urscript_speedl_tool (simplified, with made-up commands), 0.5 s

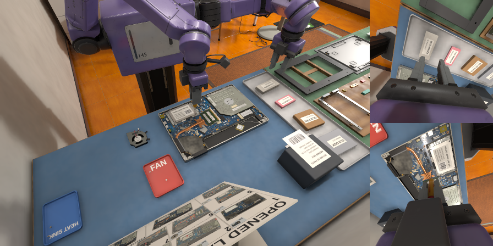R 15 460 472, 0 100 0, -29 0 96, 16. L 345 468 636, 0 100 0, 64 0 -77, 34. Base. Camera 1390, -3 78 62, 100 4 0

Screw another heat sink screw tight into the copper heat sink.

right: speedl(in_tool([0.001, 0.000, -0.018, 0.00, 0.00, -0.88]), a=5)
right: rq_move(254)
left: speedl(in_tool([0.000, 0.000, 0.000, 0.00, 0.00, 0.00]), a=5)
left: rq_move(162)
set_base([0.000, 0.000, 0.000])
